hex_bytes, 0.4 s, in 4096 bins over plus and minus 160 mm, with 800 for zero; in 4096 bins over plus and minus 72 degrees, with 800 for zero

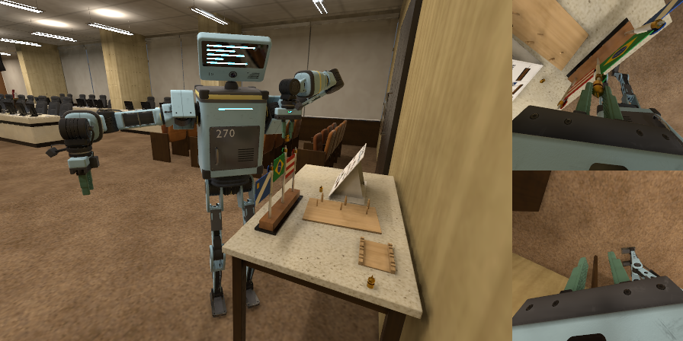R -579 329 780, 0 100 0, -36 0 93, 38. L 144 182 1094, 0 100 0, -98 0 -18, 20. Base. Camera 568, 1 31 95, 100 -2 0

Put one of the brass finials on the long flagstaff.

800800800800800800A777F380A85C800800800D7B800800800
